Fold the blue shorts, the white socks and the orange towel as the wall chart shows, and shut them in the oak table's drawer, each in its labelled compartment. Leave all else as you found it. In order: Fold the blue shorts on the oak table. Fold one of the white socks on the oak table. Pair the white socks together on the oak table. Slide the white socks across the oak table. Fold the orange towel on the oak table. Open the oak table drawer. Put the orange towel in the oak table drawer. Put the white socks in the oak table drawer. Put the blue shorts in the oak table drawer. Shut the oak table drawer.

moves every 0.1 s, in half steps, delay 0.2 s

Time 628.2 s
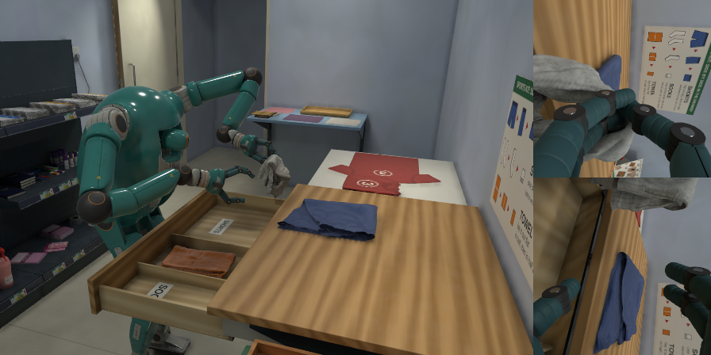C519 R484635606587531538529405512079t500451645i512548647m488547647e383623528 L510620651585524454522403489000t500507646i512504645m488496647e484554728

hold
hold
hold
hold
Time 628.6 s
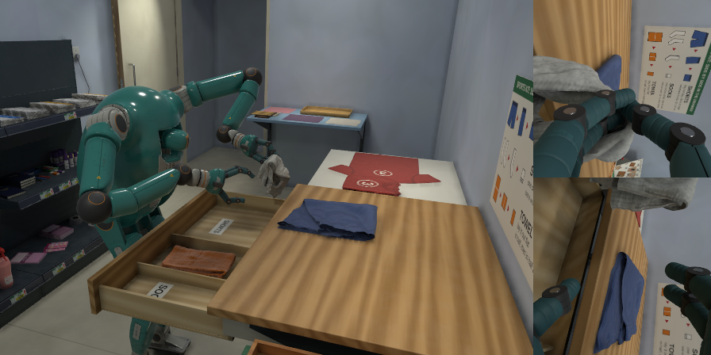C519 R484635606587531538529405512079t500451645i512548647m488547647e383623528 L510620651585524454522403489000t500507646i512504645m488496647e484554728

hold
hold
hold
hold
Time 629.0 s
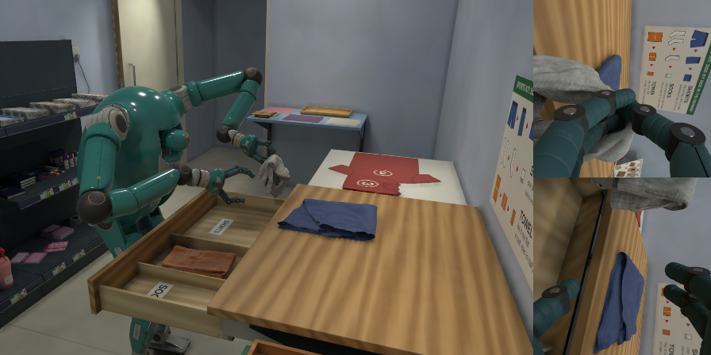C519 R484635606587531538529405512079t500451645i512548647m488547647e383623528 L510620651585524454522403489000t500507646i512504645m488496647e484554728

hold
hold
hold
hold
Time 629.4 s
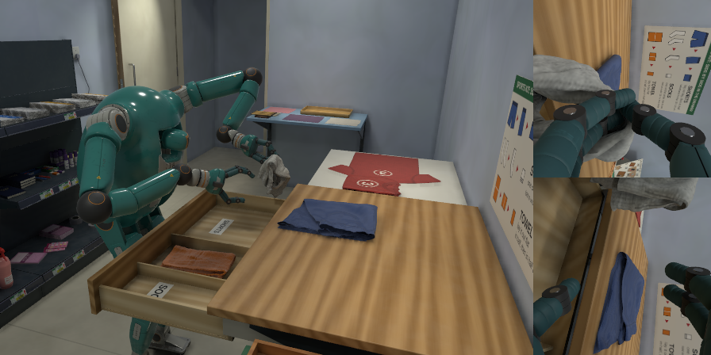C519 R484635606587531538529405512079t500451645i512548647m488547647e383623528 L510620651585524454522403489000t500507646i512504645m488496647e484554728

hold
hold
hold
hold
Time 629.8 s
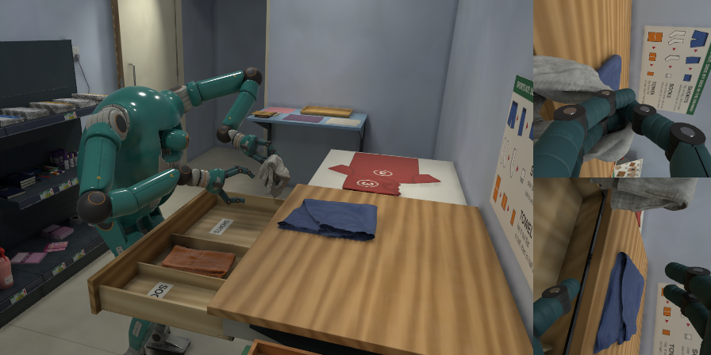C519 R484635606587531538529405512079t500451645i512548647m488547647e383623528 L510620651585524454522403489000t500507646i512504645m488496647e484554728

B492499500
B479497500
B464496501
B452494501
B445493502
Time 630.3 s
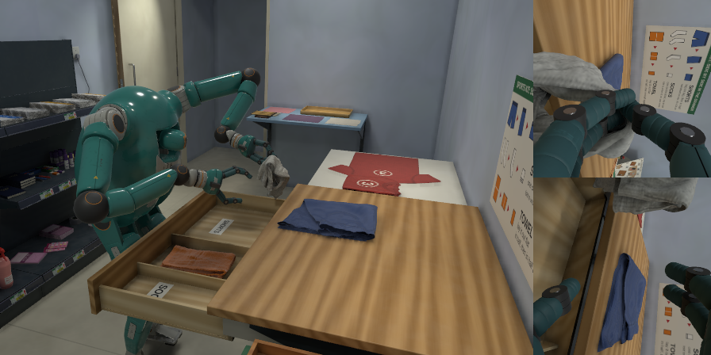C519 R480635606587531538529405512079t500451645i512548647m488547647e379623529 L505620652585525454522403489000t500507646i512504645m488496647e481554728

B444493502
B449494501
B460496500
B474497501
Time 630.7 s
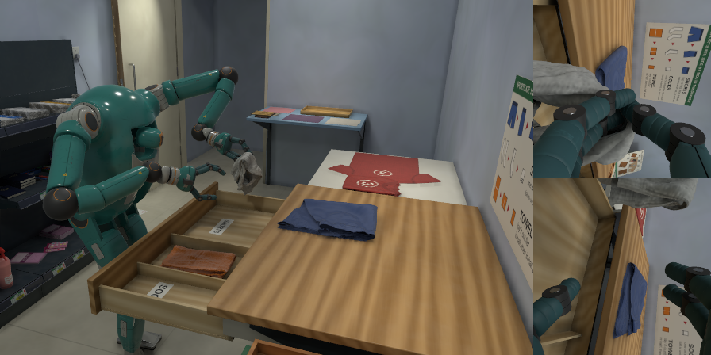C519 R455635611587531538528405512079t500451645i512548647m488547647e358623533 L481619657586524454521403489000t500507646i512504645m488496647e458554733

L507504499 B489499501
hold
hold
hold
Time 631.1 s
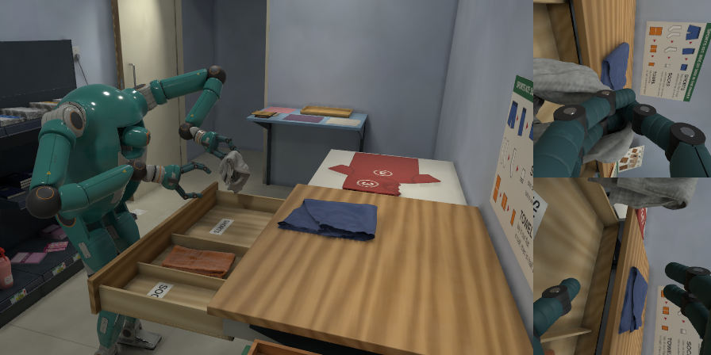C519 R446634613587531538528405512079t500451645i512548647m488547647e346623535 L471619659586524454521403489000t500507646i512504645m488496647e445554735

hold
hold
hold
hold
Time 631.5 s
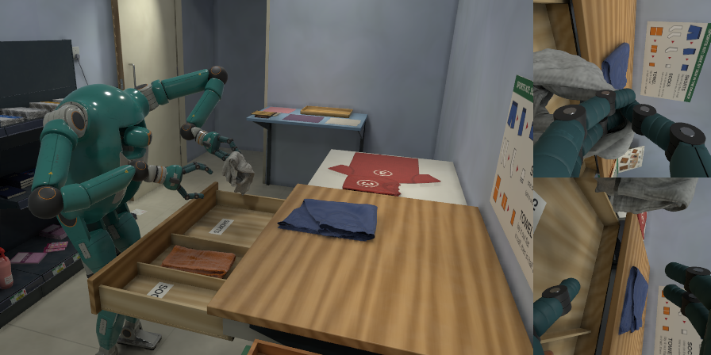C519 R447635613587531538528405512079t500451645i512548647m488547647e346623535 L472620659586524454522403489000t500507646i512504645m488496647e446554735

hold
hold
hold
hold
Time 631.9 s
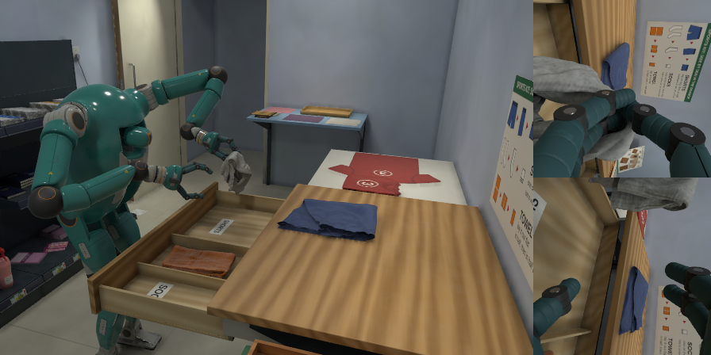C519 R447635613587531538528405512079t500451645i512548647m488547647e346623535 L472620659586524454522403489000t500507646i512504645m488496647e446554735

hold
hold
R500498500502500501500t500502500i500499500m500499500 L501498498
R502494496511500505500t500506500i500495500m500495500 L503492493500506500500
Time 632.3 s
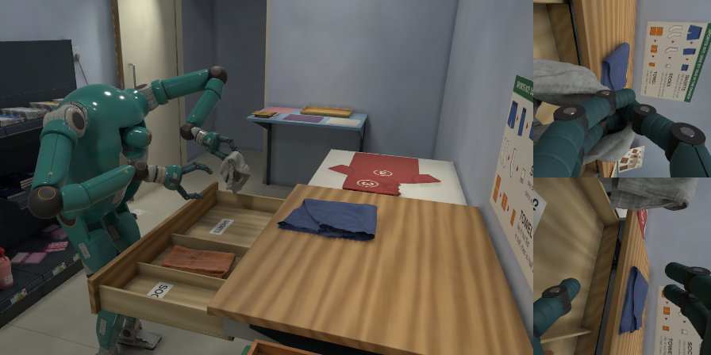C519 R447635613587531538528405512079t500451645i512548647m488547647e346623535 L472620659586524454522403489000t500507646i512504645m488496647e446554735

R503488493522500510500 L505486489500512500500
R504486491527502514500i500495500m500495500 L506482487498516499500
R502486490528502515500t500502500i500498500m500498500 L505482485498516499500
R502486490528502515500t500509500i500493500m500493500 L507482485500516500500
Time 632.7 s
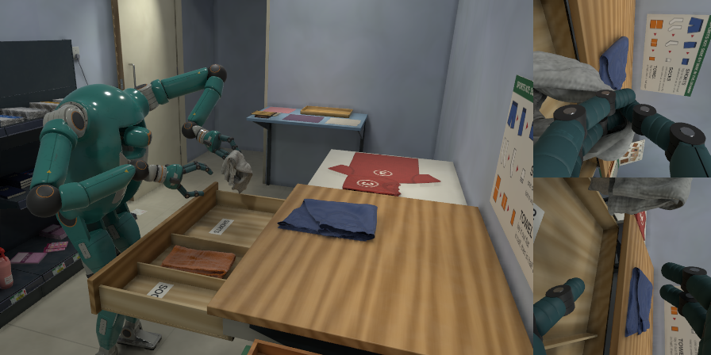C519 R447633612586531541533406502070t500456645i512544647m488543647e346622534 L472618657583524450521403488000t500507646i512504645m488496647e445552737

R504486491527500514500t500504500i500497500m500497500 L507482484500516500500e488492532
R504486491527500512500t500499500i500499500m500500499 L507480485498516499500e488500536
R504486491529502513500i500502500m500502500 L505482485498516499500e489502528
R504486491528502515500 L505482485499516497500
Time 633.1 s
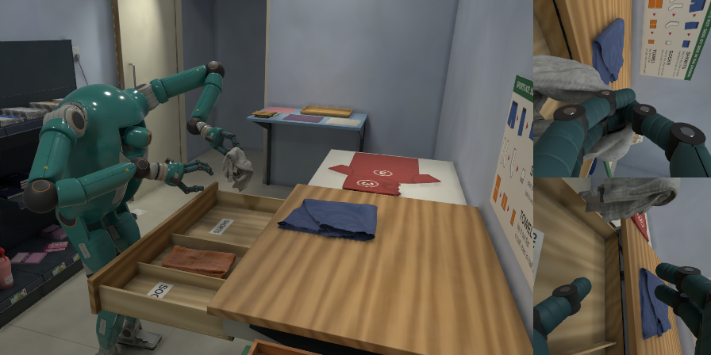C519 R448630610583532546542411485060t500462645i512539647m488539647e345617532 L474614654577524441519403486000t500507646i512504645m488496647e442550743

R504484491527500514500 L505480485499516497500
R503488488527500512500 L507482485500516500500
R502488490527502512500 L507482485500516500500
R504486491527502514500 L507482485498516499500
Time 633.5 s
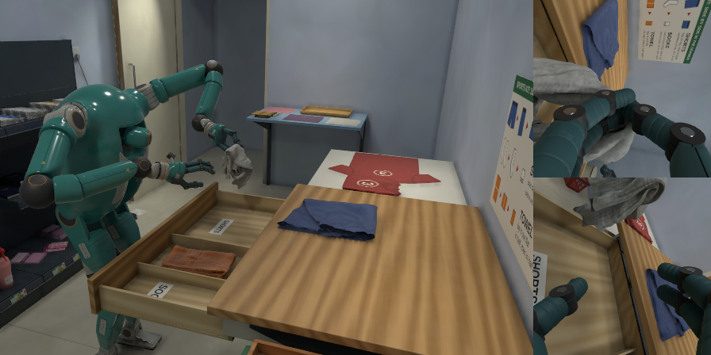C519 R448627608580530553552422465065t500459645i512541647m488541647e345613530 L475610650569522431516403484000t500507646i512504645m488496647e440549748

R504486491527502514500 L507482485498516499500
R504488491527500514500 L507482485500516500500
R503488493529500513500 L507480485500516500500
R502486490527502512500 L506482483498516499500
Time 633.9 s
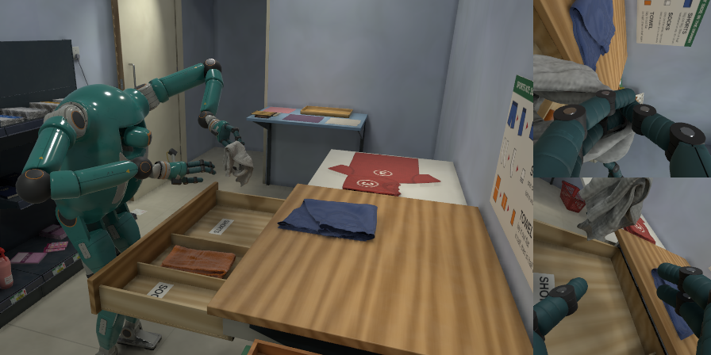C519 R449624606577527557559437450065t500458645i512541647m488541647e344608528 L476606646561522423514402483000t500507646i512504645m488496647e438548751

R502486490527502514500 L507484484498516499500
R504488491527500514500 L507482485500516500500
R503488493527500514500 L507480485500516500500
R504486491527502514500 L507482485498516499500
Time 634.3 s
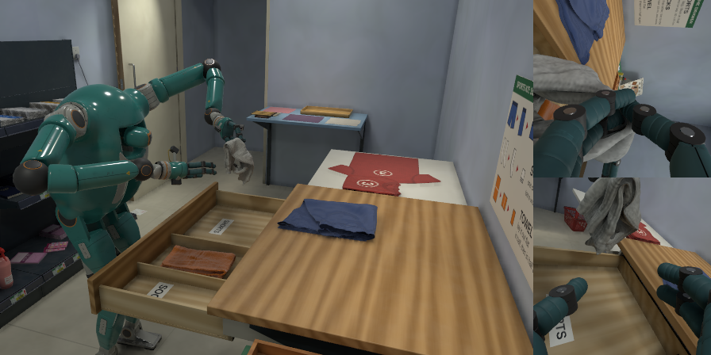C519 R450621605575522562564455438065t500458645i512541647m488541647e345602526 L477602643551521417511402482000t500507646i512504645m488496647e437548754

R505488489526502512500 L506486487498514499500
R503492493516502507500 L503490493500508500500
hold
hold
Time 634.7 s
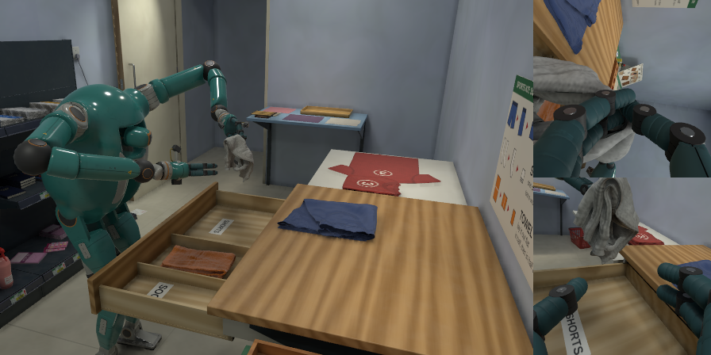C519 R451618603574517565567473431065t500458645i512541647m488541647e349586524 L478599640542521412509402481000t500507646i512504645m488497647e437550756

L500500500
hold
hold
hold
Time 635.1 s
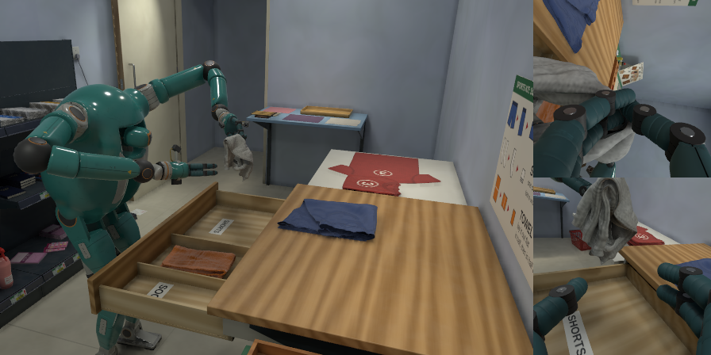C519 R450618603574517565567474430065t500458645i512541647m488541647e349585524 L478598640542521412509402481000t500507646i512504645m488497647e436550756

R499500502 L501500498
hold
hold
hold
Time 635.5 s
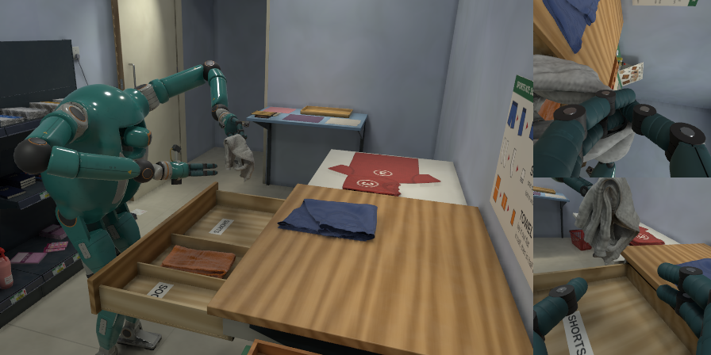C519 R450618603574517565567474430065t500458645i512541647m488541647e349586524 L478598639542521412509402481000t500507646i512504645m488497647e437550756

hold
hold
hold
hold
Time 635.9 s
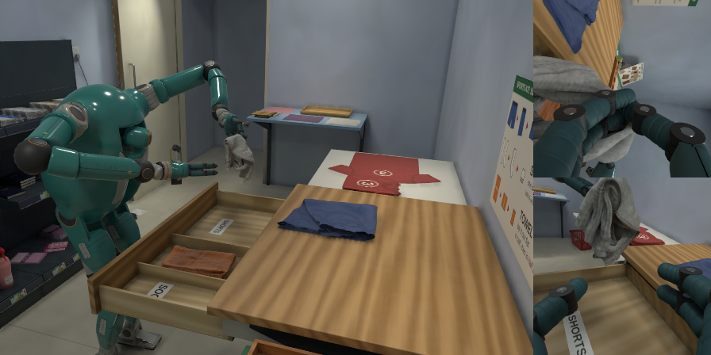C519 R450618603574517565567474430065t500458645i512541647m488541647e349586524 L479598639542521412509402481000t500507646i512504645m488497647e437550756

hold
hold
hold
hold
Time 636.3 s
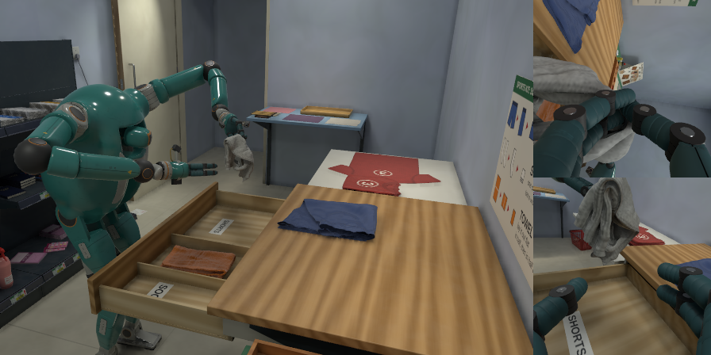C519 R450618603574517565567474430065t500458645i512541647m488541647e349586524 L479598639542521412509402481000t500507646i512504645m488497647e437550756

hold
hold
hold
hold
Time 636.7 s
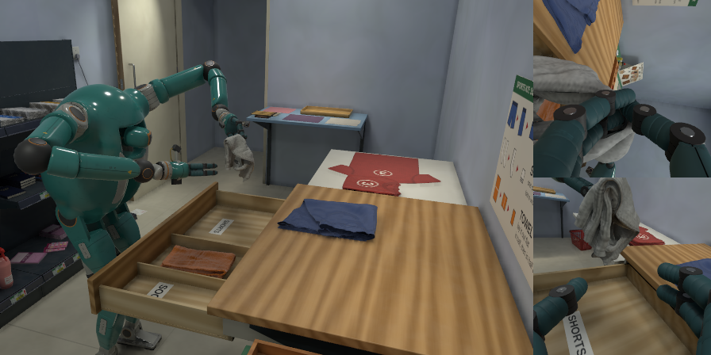C519 R450618603574517565567474430065t500458645i512541647m488541647e349586524 L479598639542521412509402481000t500507646i512504645m488497647e437550756

L499522497
L497546492
L499556488e521528477
L499554488
L496554489
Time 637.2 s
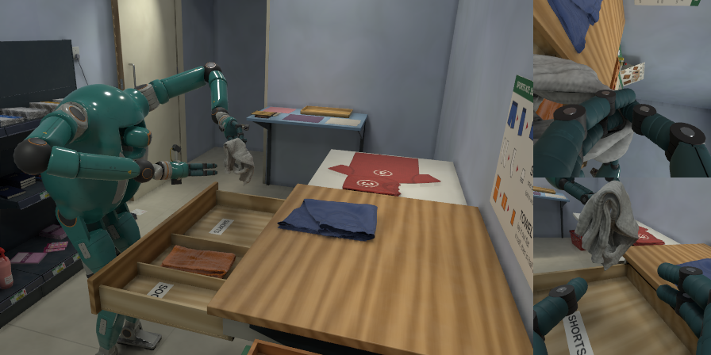C519 R450618603574517565567474430065t500458645i512541647m488541647e349586524 L478602639542521412509402481000t500507646i512504645m488497647e438553754

L495552491
L498530495
hold
hold
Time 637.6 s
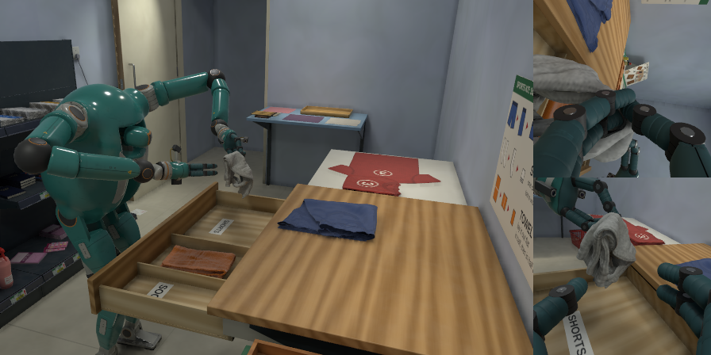C519 R450618603574517565567474430065t500458645i512541647m488541647e349586524 L477613637542521412509402481000t500507646i512504645m488497647e443560750

L500500500
hold
hold
hold
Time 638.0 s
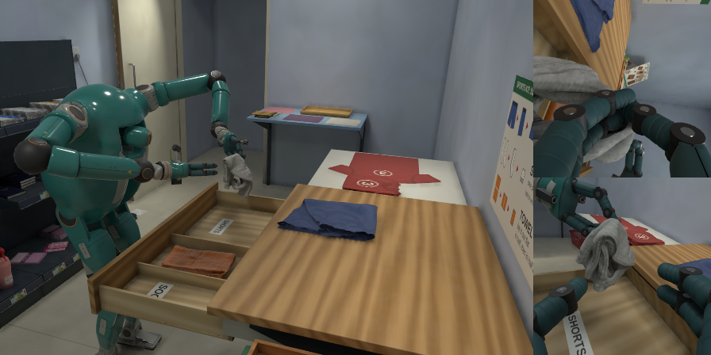C519 R450618603574517565567474430065t500458645i512541647m488541647e349585524 L477616636542521412509402481000t500507646i512504645m488497647e443561749

hold
hold
hold
hold
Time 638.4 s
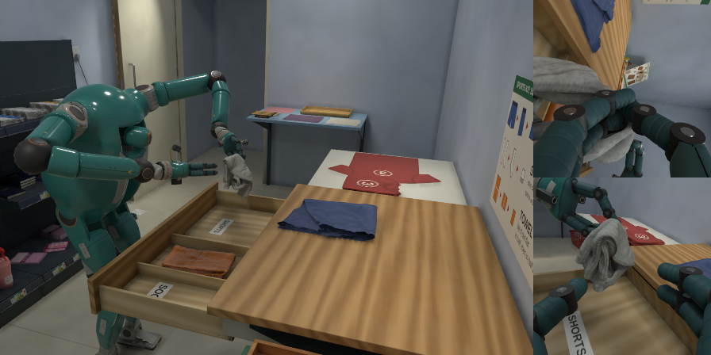C519 R450618603574517565567474430065t500458645i512541647m488541647e349585524 L477616636542521412509402481000t500507646i512504645m488497647e443561749

hold
hold
hold
hold
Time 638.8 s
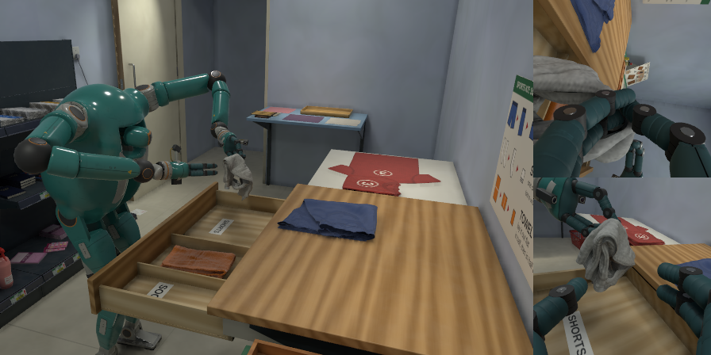C519 R450618603574517565567474430065t500458645i512541647m488541647e349585524 L477616636542521412509402481000t500507646i512504645m488497647e443561749

hold
R506508505509492500500t500505500i500495500m500495500 L500496500
R511514509516486498500 L500492500
R512518512518482499500t500505500i500495500m500495500 L502492501
R511522514518480499500t500501500i500499500m500499500 L500492500
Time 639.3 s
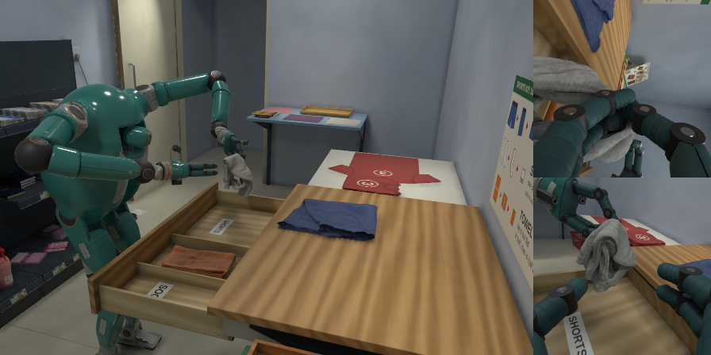C519 R451619604573515567568476431063t500459645i512540647m488540647e351583524 L477616636542521412509402481000t500507646i512504645m488497647e443561749

R513522515518480499500t500508499i500494499m500494499 L500490500
R513522515520480500500t500501500i500499500m500499500 L500488500
R513522515520480500500t500509499i500493499m500493499 L500490500
R513520515521480498500t500499500i500500501m500499500 L501490498
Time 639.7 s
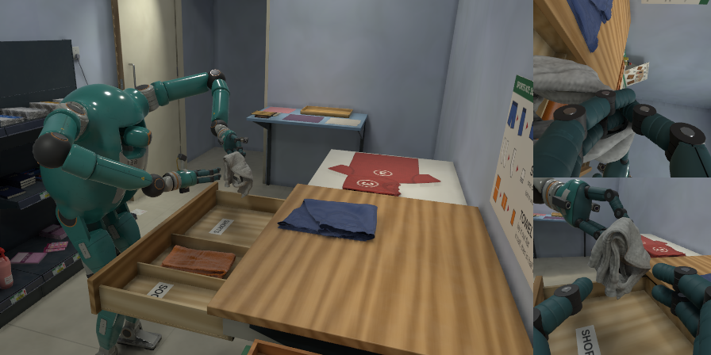C519 R453623607563505578577484439053t500465645i512535646m488535647e361583527 L477614636542521412509402481000t500507646i512504645m488497647e442559750

R513520515521480498500 L500490500
R513522515518480499500 L500490500
R513522515518480499500 L500490500
R515520516521480498500 L500490500
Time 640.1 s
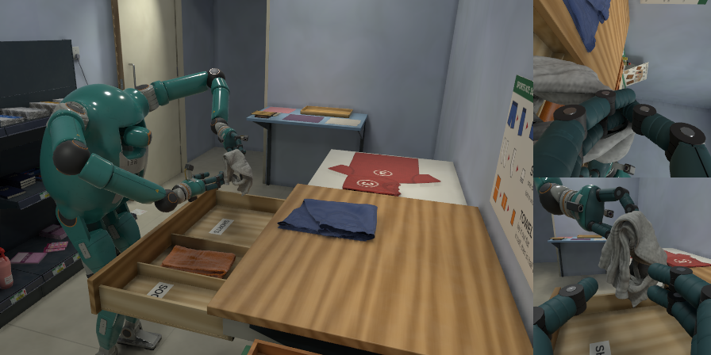C519 R455627610552494585585491448046t500469645i512532647m488531646e372589532 L478612636542521412509402481000t500507646i512504645m488497647e442558750

R513522515521482498500m500501500 L500490500
R512522517520482500500 L500490500
R508516510513486499500 L500492500
R504506506
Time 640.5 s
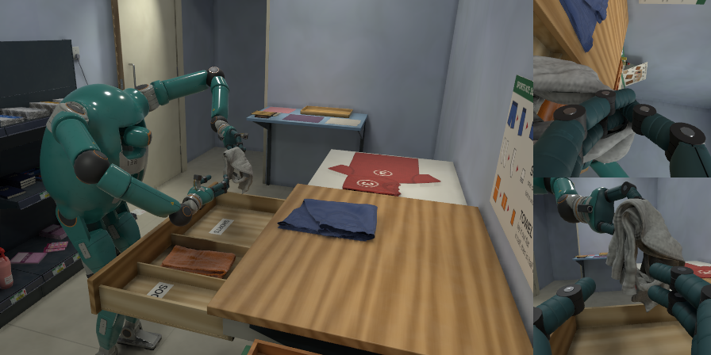C519 R458631613538481591592497461049t500466645i512533647m488532646e381598539 L478610636542521412509402481000t500507646i512504645m488497647e441557751

hold
hold
hold
hold
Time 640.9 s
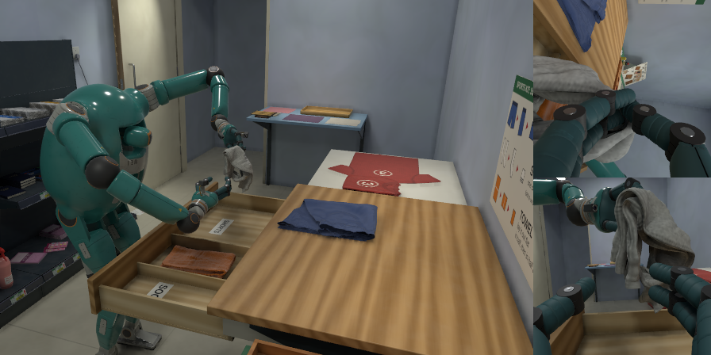C519 R459633615530474592595500468050t500466645i512533647m488533646e385602543 L478608636542521412509402481000t500507646i512504645m488497647e441556751

hold
hold
hold
hold
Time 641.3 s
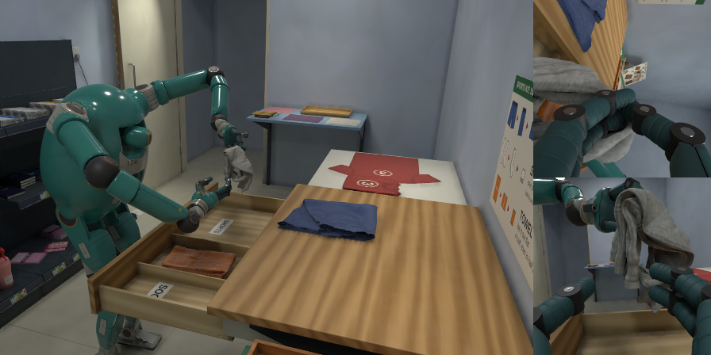C519 R459633615531474592595500468050t500466645i512533647m488533646e385602543 L478608636542521412509402481000t500507646i512504645m488497647e441556751

hold
hold
hold
hold
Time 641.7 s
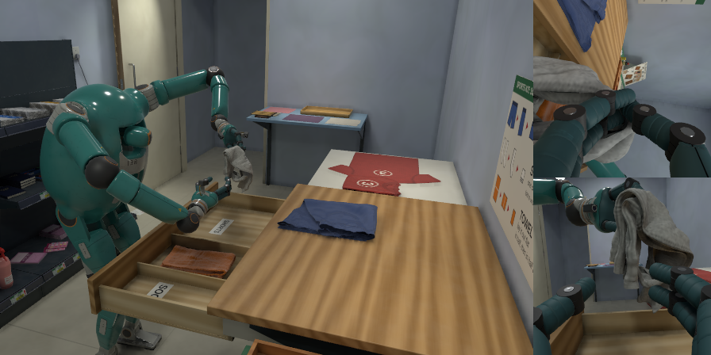C519 R459633615531474592595500468050t500466645i512533647m488533646e385602543 L478608636542521412509402481000t500507646i512504645m488497647e441556751

hold
R508492512
R513484525
R516480532
